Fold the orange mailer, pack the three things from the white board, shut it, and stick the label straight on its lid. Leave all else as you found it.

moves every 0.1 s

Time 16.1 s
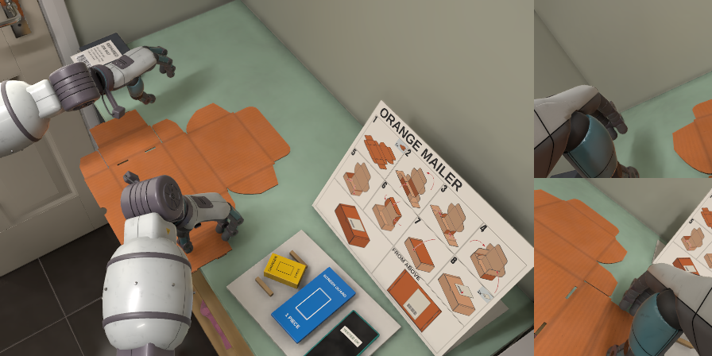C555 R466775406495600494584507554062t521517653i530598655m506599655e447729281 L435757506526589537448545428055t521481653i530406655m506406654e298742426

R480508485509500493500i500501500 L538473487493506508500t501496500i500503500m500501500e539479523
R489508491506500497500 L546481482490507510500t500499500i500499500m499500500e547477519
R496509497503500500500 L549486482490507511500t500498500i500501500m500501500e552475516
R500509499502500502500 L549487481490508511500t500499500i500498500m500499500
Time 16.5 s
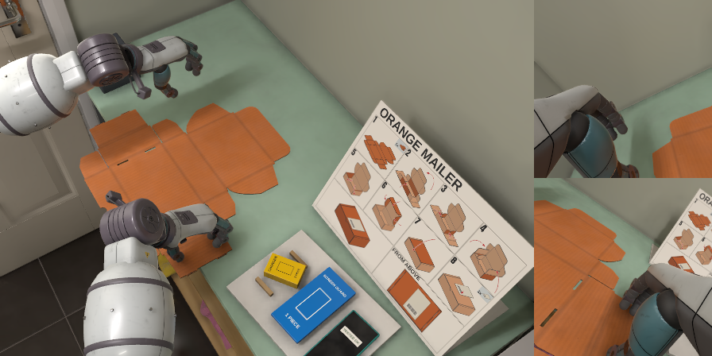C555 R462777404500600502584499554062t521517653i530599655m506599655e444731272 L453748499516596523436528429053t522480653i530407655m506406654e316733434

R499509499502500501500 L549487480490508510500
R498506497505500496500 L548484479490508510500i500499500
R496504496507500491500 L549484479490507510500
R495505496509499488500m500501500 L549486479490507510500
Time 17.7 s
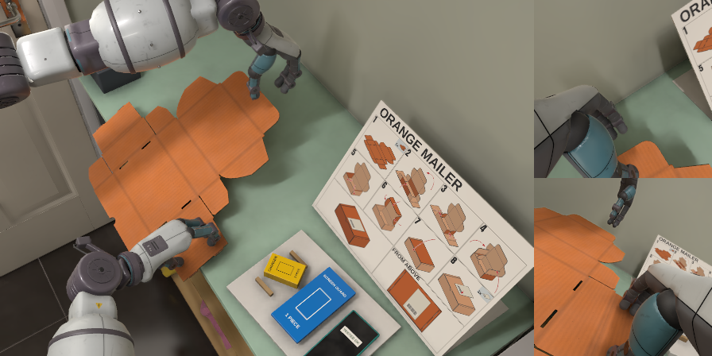C555 R460777402535588531575454548062t521517653i530599655m506599654e431736256 L501732477482598488418479447053t522479653i530406655m506405654e382677430

R500509499506499492500m500502502 L497512500e493508505
R501509501503499496500 L493521498e487516509
L493527497500500500500e485518511
L494526496e486515510
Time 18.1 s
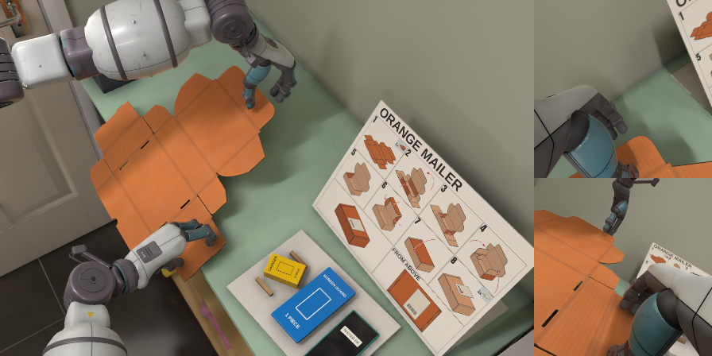C555 R459777402541584536571446546061t521518653i530599655m506600655e428738254 L498740476483598489418479447053t522479653i530406655m506405654e378681433

Rt500498500 L496517498
hold
Rm500500501 L501501501
Rt500498500m500501500
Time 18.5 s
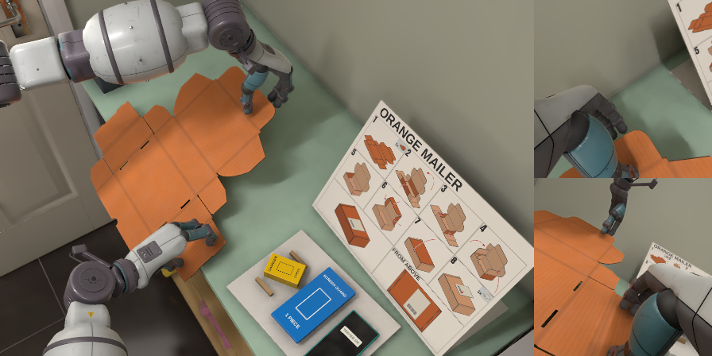C555 R459777402541584536571446546062t521517653i530599655m506599655e428738254 L497742475483598489418479447053t522479653i530406655m506405654e376683434

hold
hold
Rt500497501
Rm500500501 L503503501
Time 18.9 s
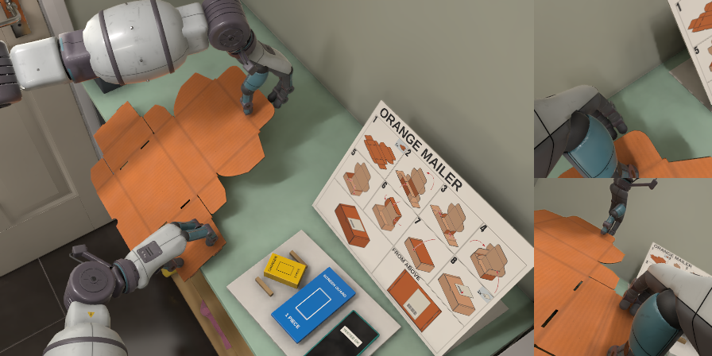C555 R459777402541584536571446546062t521517653i530599655m505600654e428738254 L497743475483598489418479447053t522479653i530406655m506405654e376683434

hold
hold
L501502501
hold
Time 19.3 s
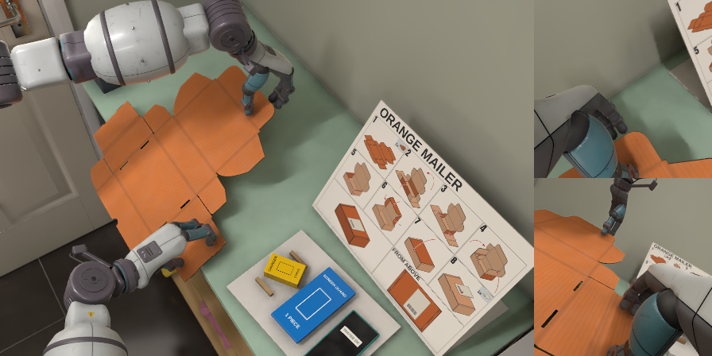C555 R459777402541584536571446546062t521517653i530599655m505599654e428738254 L497743475483598489418479447053t522479653i530406655m506405654e376683434

hold
Rm501500501 Lt500497500i500503500m500503500
Lt500495500i500505500m500505500
Rt500496501 Lm500505500
Lt500496500i500505500m500505500
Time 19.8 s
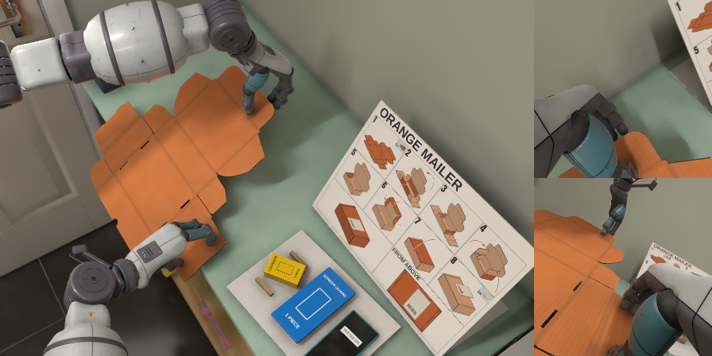C555 R459777402541584536571446546062t521517653i530599655m506599655e428738254 L497743475483598489418479447045t522475653i530410654m506410654e376683434

Rm500501500 Lt500496500i500505500m500505500
Rt500496500 Li500505500m500505500
Lt499496500i500505500m500505500
Lt499496500i500505500m500505500
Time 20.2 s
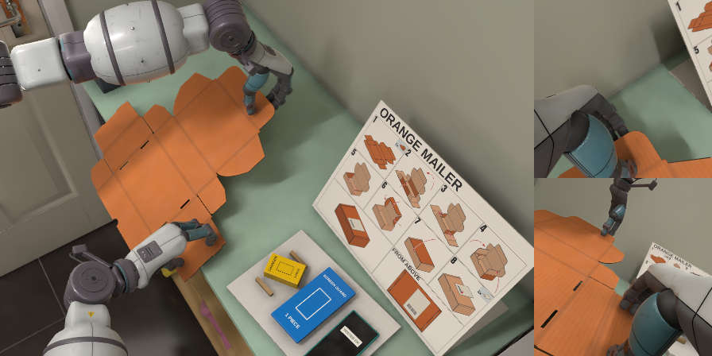C555 R459777402541584536571446546062t521517654i530599655m506599654e428738254 L497743475483598489418479447036t522472653i530416655m506416654e376683434

Lt500496500i500505500m500505500
Lt500495500i500505500m500505500
Rm500501501 Lt500495500i500505500m500505500
Lt500495500i500505500m500505500
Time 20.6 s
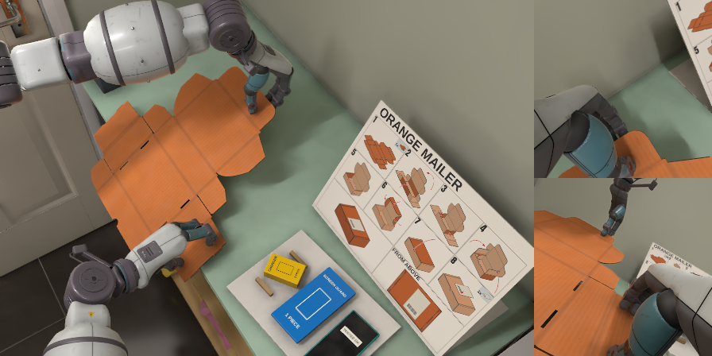C555 R459777402541584536571446546062t521517653i530599655m506599654e428738254 L497743475483598489418479447024t521467653i530422655m506422654e376683434

Lt500495500i500505500m500505500
Lt500495500i500505500m500505500
Rt500495500 Lt500495500i500505500m500505500
Rm500501502 Lt500499500i500501500m500505500
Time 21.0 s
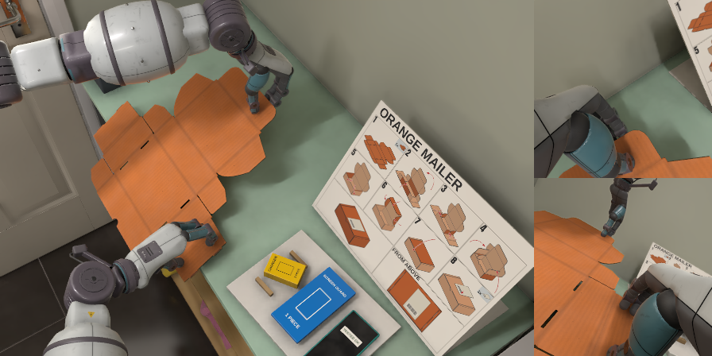C555 R459777402541584536571446546062t521517653i530599655m506599654e428738254 L497743475483598489418479447016t522463654i530426655m506427655e376683434

Lm500505500
Lm500505500
Lt500496499i500502499m500501499
Lt500490498i500506499m500501499
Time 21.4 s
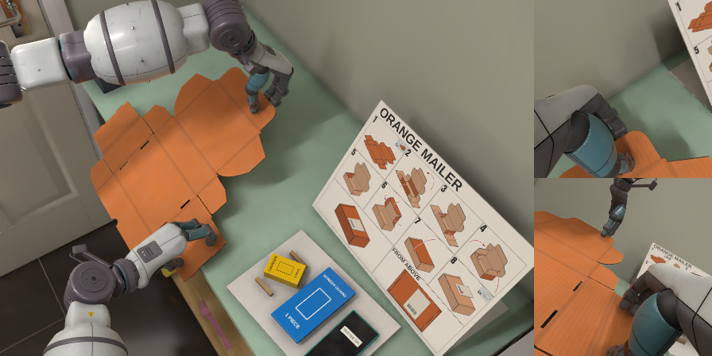C555 R459777402541584536571446546062t521517653i530599655m506599655e428738254 L497743475483598489418479447013t521463654i530427655m506432655e376683434

Lt501485496i500509497m500502498
Rt501495500m501502500 Lt502482495i500511497m500505498
hold
Lm500505498
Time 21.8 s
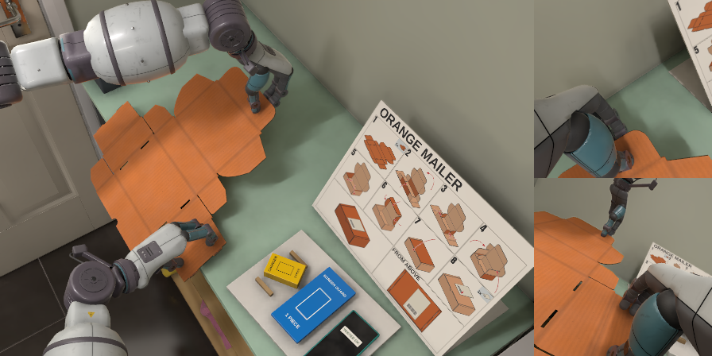C555 R459777402541584536571446546062t521517653i530599655m506599655e428738254 L497743475483598488418479447007t522460653i530431654m506433654e376683434

Lt501483495
Rm500502501
hold
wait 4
Rt500495501
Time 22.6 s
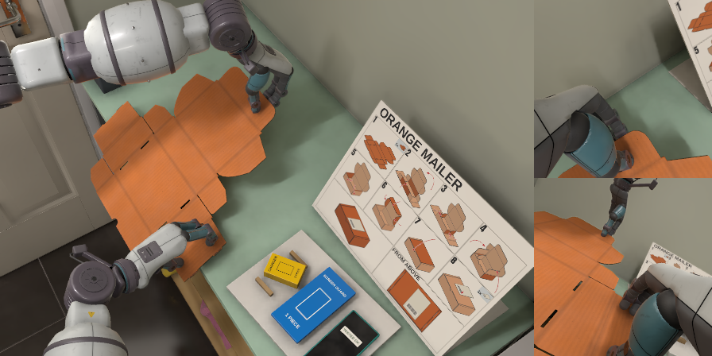C555 R459777402541584536571446546062t522517653i530599655m506599654e428738254 L497743475482598488418479447007t521459653i530431654m505433654e376683434

R504508502499500503500 L500500500
R506508503495500509500m500502501 L498497499
R508508504493499513500 L495495497
R508508505491499515500t500494500 L493496496
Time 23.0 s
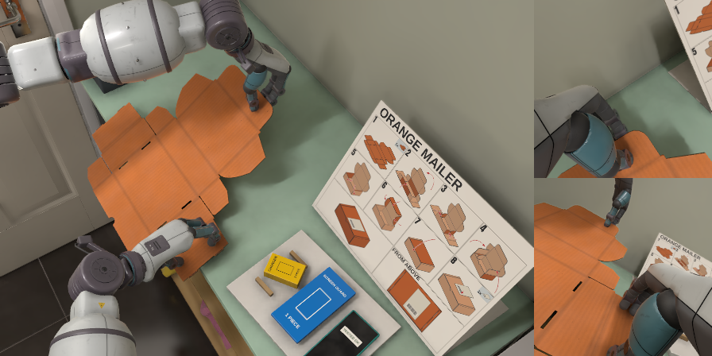C555 R460777402530591530576458549062t521517653i530599655m506599654e432736256 L495741474483598489418479447004t521457653i530433654m505433654e374684435

R508509504491499516500 L492497495i499507498m501505498
R507510504491500517500 L491497494t502486496m501506498
R506511503491500517500 L489497492
R505512503491500517500e518491515 L487498491
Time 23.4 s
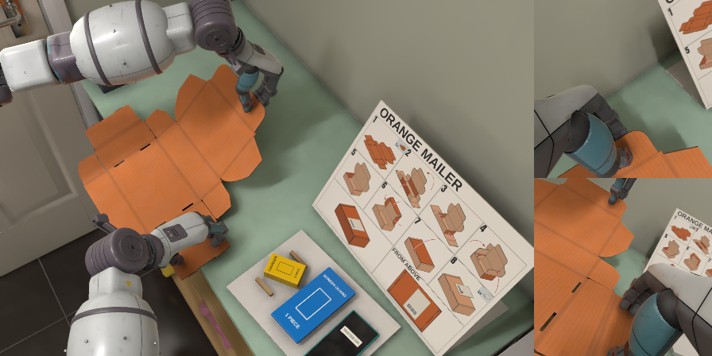C555 R462778403509598518583482553063t520516653i530599655m506599654e439733262 L491739471483598489418480447000t521455652i529434654m506434654e368689439

R505513502491499517500m499504502 L486497491i500507497
R505514502491500517500t502496501 L486494491m500505498
R503514501493500513500 L480487488t502487496
R501514500496500508500 L470479481i500506498e470512517
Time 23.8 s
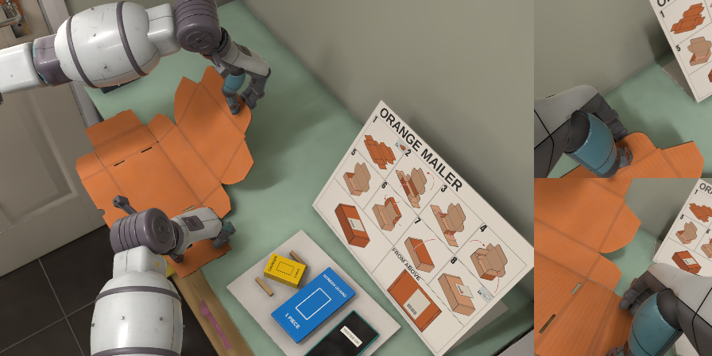C555 R463778404492599509584502554066t522512654i530599655m506597652e445729268 L484735466483598489418480447000t521454652i529435653m506435653e361695442

Rt500503500m499506504 L460476475500500499500
Rt500504499 L455477472502500496500
Rt500504499m499508505 L454483471504500493500
L453488471507500490500
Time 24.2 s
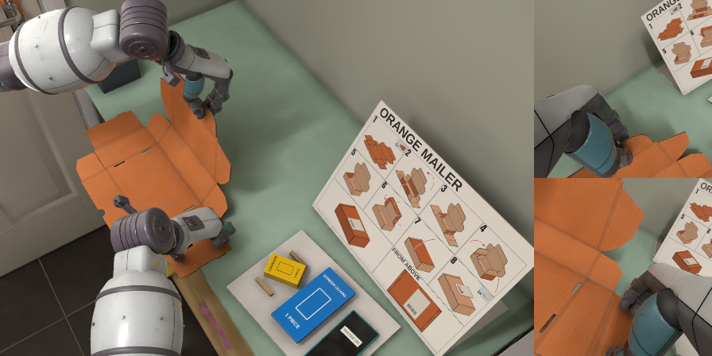C555 R463778404493599509584502554062t522516653i530599655m506598653e445729269 L466727455491599494416490446000t522455653i529436653m506436653e342704449

Rm499508505 L452494470508500487500
L451499469508500486500e436530505
Rm499509505 L451506469508500486500e435528501
L451512470509500486500e435527496
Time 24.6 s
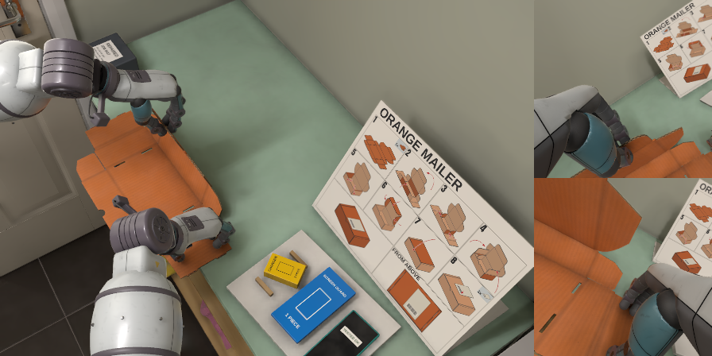C555 R463778404493599509584501554062t522516653i530599655m506598653e445729268 L447726442512599507417514447000t522455653i529436653m506436653e317716451

Rm499510505 L453518471509500486500e433528489
L454524472509500486500e432528484
L456529474509499485500t501486495i500504499e430526479
Rm500511505 L458535475510499485500e428525473
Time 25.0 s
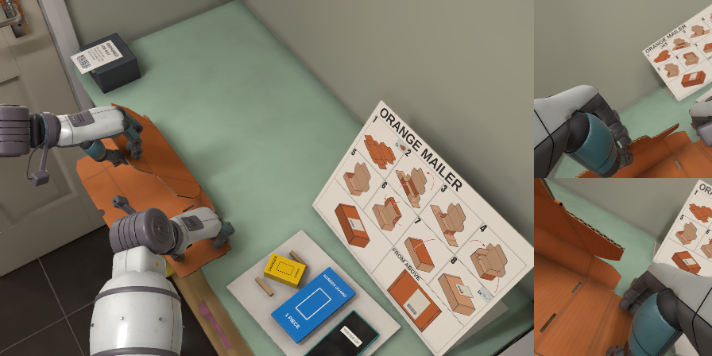C555 R463778404493599509584501554062t522516653i530599655m506598654e445729268 L431733432530594519421535449000t522455653i529436653m506436653e289727445

L461539477510500484500e429522467
L464544479510500485500e431520462
Rm499512504 L467549482510500486500e436517458
L471553484509499487500e444515455
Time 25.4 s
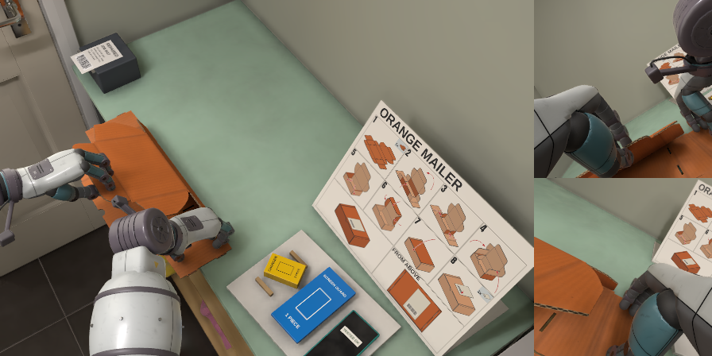C555 R463777404493599509584501554062t522516653i530599655m506598655e445729268 L416747422549581531432558456000t522456653i530437653m506436653e262735430

Rm499512504 L479546489507500490500
L490528495
Rm499512504 Lt500484495i500502499m500503499
R500516499m499512504
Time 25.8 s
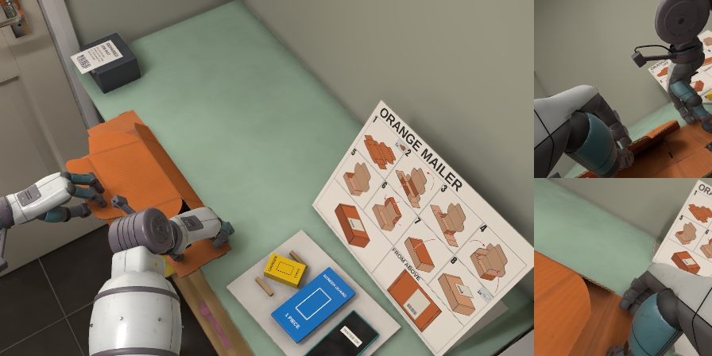C555 R463777404493599509584501554062t522516653i530599655m506599655e445729268 L411757419557573536438568460000t522456653i530437653m506436653e252738420

hold
hold
Rm499513503 L502501501500500500500
hold
hold
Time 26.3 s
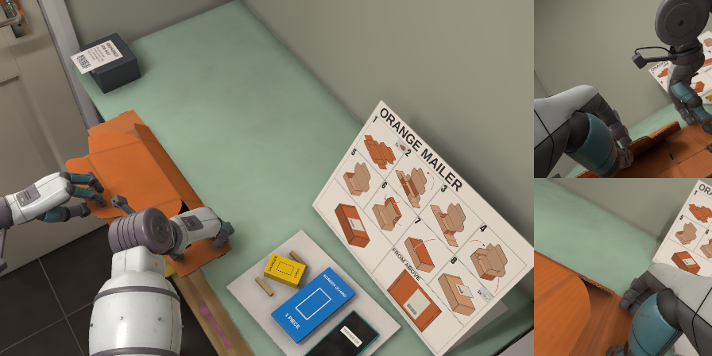C555 R462777404493599509584501554062t522516653i530599655m506599654e445729268 L410757418558573537439568461000t522456653i530436653m506435653e251738420

Rm499513504
L502501501500500500500
hold
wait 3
Rm499513503 Lt500493498i500501500m500502500
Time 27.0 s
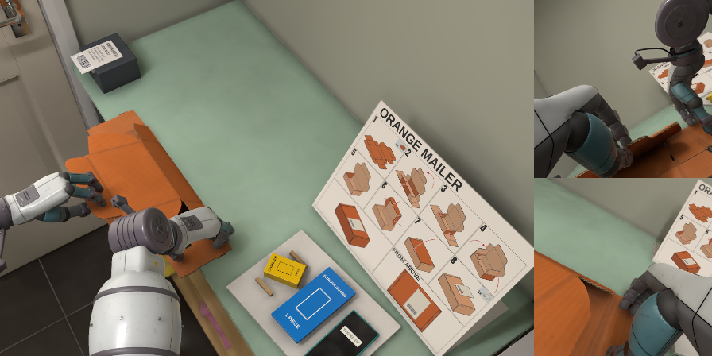C555 R462777404493599509584501554062t522516653i530599655m506599654e445729268 L410756418558572537439569461000t522455653i530436653m506435653e251738419

Lt500501500i500499500m500500501
Lm500499500
Rm499513504
Lt500499499i500498500m500498500
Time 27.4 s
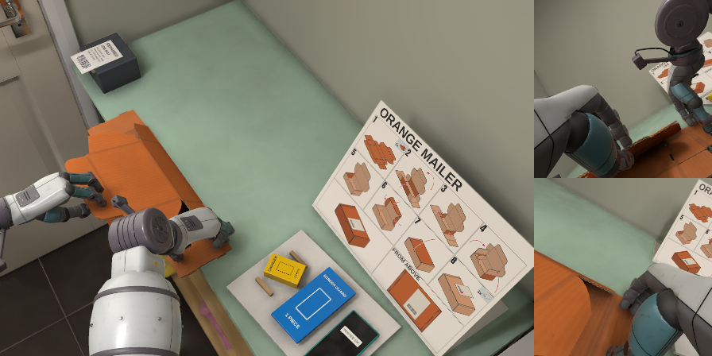C555 R462778404493599509584501554062t522516653i530599655m506599654e445729268 L410757418558572537439569461003t521459654i530435653m506435653e251738420

Lt500500499i500497500m500497500
Lt500504500i500492501m500492501
Lt500508500i500485502m500488501
Rm499514504 Lt500511500i500480501m500482501
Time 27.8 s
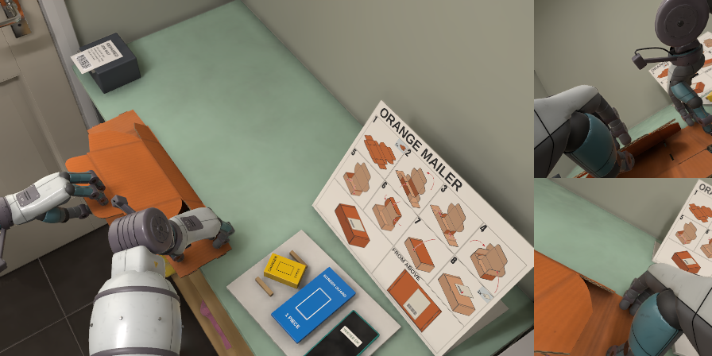C555 R462778404493599509584501554062t522516653i530599655m506599654e445729268 L410757418558573537439569461014t521462653i530427654m506428653e251738420

Lt500508500i500485501m500488501
Lt500503500i500494500m500490501
Li500501500m500495500
Li500502500m501496500
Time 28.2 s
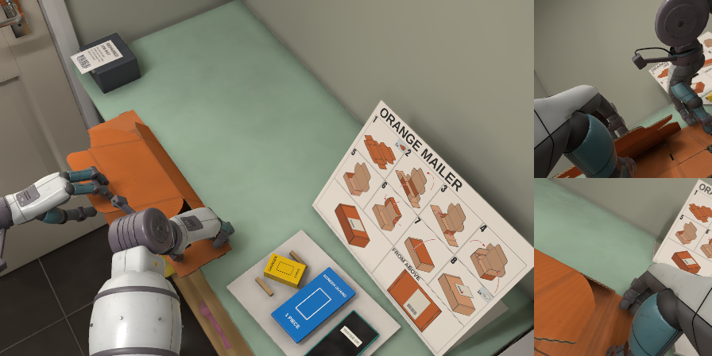C555 R462778404493599509584501554062t522516653i530599655m506599654e445729268 L410757418558573537439569461035t521469653i530414654m506413654e251738420

Lm501500500
Rm500514504 L496500498499500502500i500502500m500503500
L487498494
L479494489499499502500i500502500
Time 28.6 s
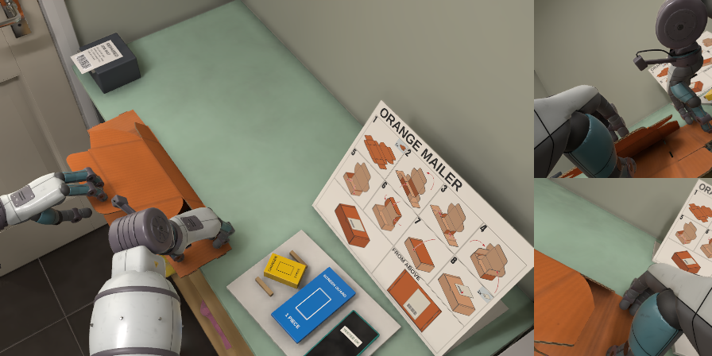C555 R463778404493599509584501554062t522517653i530599655m506599654e445729268 L407756417557574536438567460033t521469653i530415654m506415654e249737420

Rm499514505 L476491486e480493497
L476489486500500500500e479491498
L477492489500500499500e476489498
Rm499514504 L476505501501500497500e472487496
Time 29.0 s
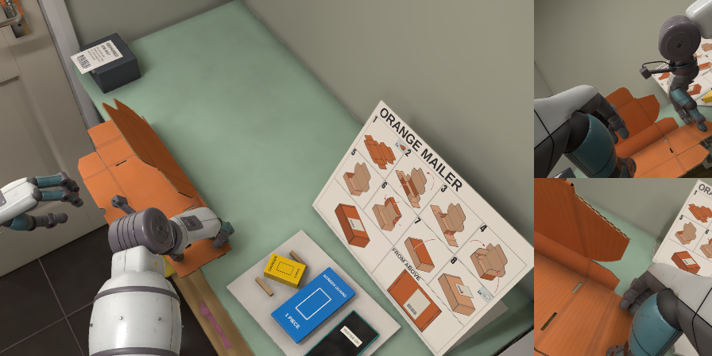C555 R462777404493599509584501554062t522516653i530599655m506599655e445729268 L397752411557573536439568460033t521469653i530416654m506415654e241734418

L476521516503499495500i500499500e468484496
L476535527505500493500e468483496
Rm499515503 L477537531506500492500e473485496
L485540528506500492500e485494494
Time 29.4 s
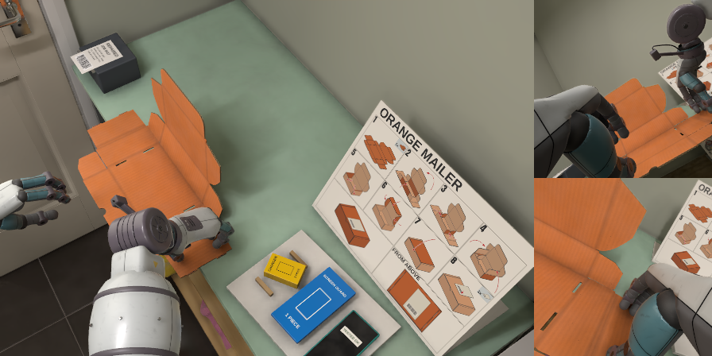C555 R462777404493599509584501554062t522516653i530599655m506599655e445729268 L388762420563566541445575464033t521469653i530416655m506415654e228727417

L497540523505499492500e501505492
L511540517505499492500e516516491
L522539513505499493500
L527532511503500495500
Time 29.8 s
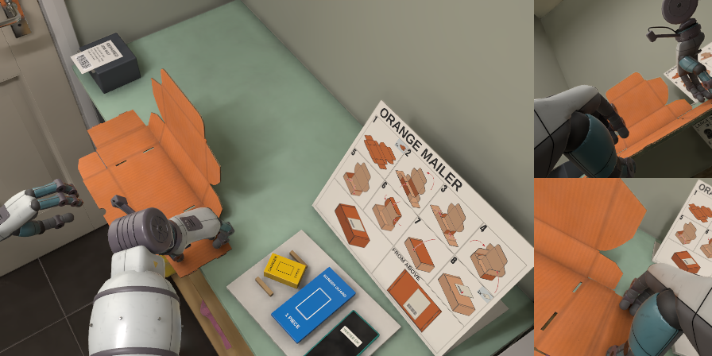C555 R462777404493599509584501554063t522516653i530599655m506600654e445729268 L391779428570554546455584470033t521469653i530415655m506415654e233732414

L528518511
L526508510500500500500
L526504510
L526503510
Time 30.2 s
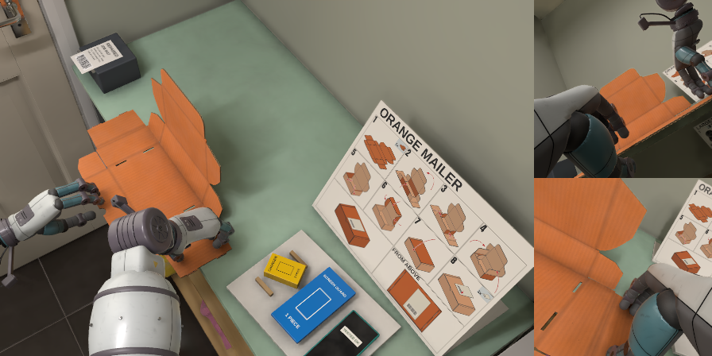C555 R462777404493599509584501554063t522516653i530599655m506600654e445729268 L401781432571552547456585471033t521469653i530415655m506415654e242738413

L527502510
L520502508
L511501504
hold
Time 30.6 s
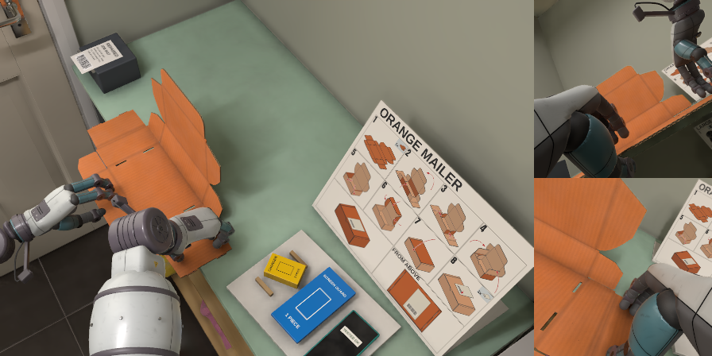C555 R462778404493599509584501554062t522516653i530599655m506599654e445729268 L408782434571553547456585471033t521469653i530415655m506415654e249741413

hold
Rm500514504
Rt499502500i500498500m500504502 Lt500498500i500502500m500501500
Rt499505500i500495500m500497501 Lt500495500i500505500m500504500
Rm500496500
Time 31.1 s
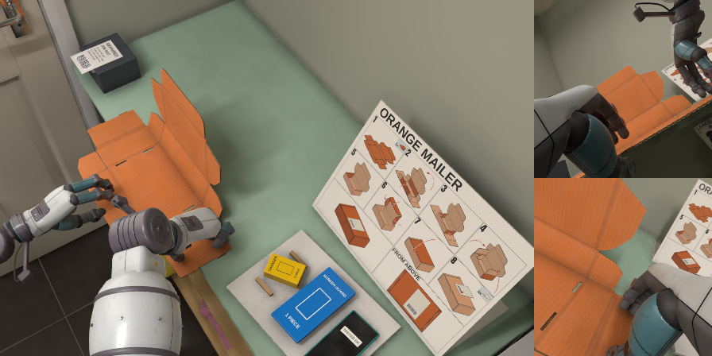C555 R463778404493599509584501554059t521518653i530597655m506598653e445729268 L407782434571553546456585471030t521467653i530417655m506416654e249741413

Rt500505500i500495500m500496501 Lt500496500i500505500m500504500
Rt500504500i500495500 Lt500496500i500505500m500504500
Rt500504500i500495500 Lt500496500i500505500m500504500
Rt500503500i500495500 Lt500496500i500505500m500504500
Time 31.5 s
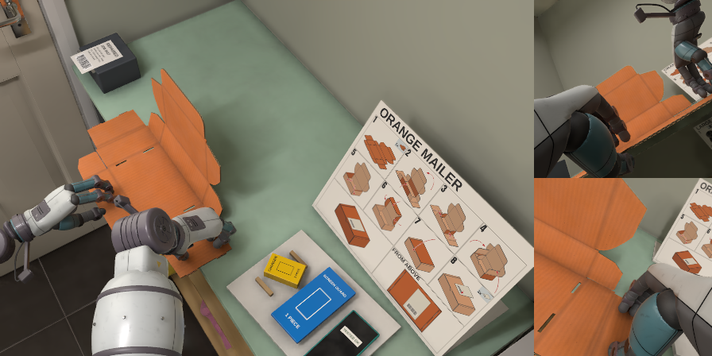C555 R463778404493599509584501554050t521523653i530591655m507596652e445729269 L408782434571553546456585471019t522462653i530424655m506422654e249741413

Rt500503500i500495500 Lt500496500i500505500m500504500
Rt500503500i500495500 Lt500501500i500505500m500504500
Rt500504500i500495500 Li500505500m500504500
Ri500495500 Li500505500m500504501
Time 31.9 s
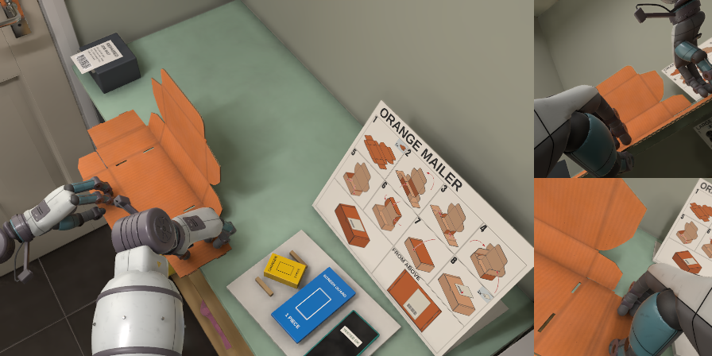C555 R463778404493599509584501554044t521526653i529586655m507596652e445729268 L408782434571553546456585471013t522461653i530429655m506426654e249741413

Rt500504500i500495500m499502502 Li500506500m500504500
Ri500494500 Lm500505500
Rt500504500i500494500m499503502 Li500501500m500506500
Rt500504500i500494500
